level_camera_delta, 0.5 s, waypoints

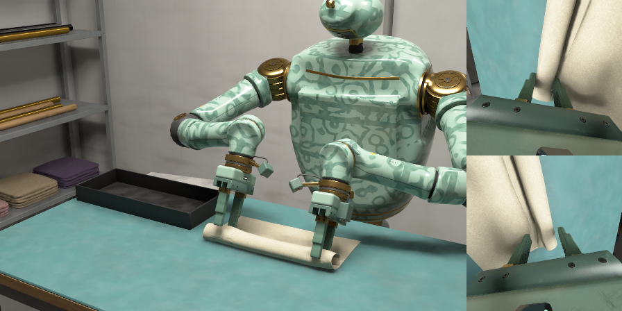R -26 562 1235, -24 89 -39, -48 -45 -75, 53. L 172 578 1106, -26 85 -46, 46 53 71, 32. Camera 604, 0 31 95, 100 2 0

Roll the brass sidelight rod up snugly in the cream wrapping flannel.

R504492475564500460495 L501500499501500501492
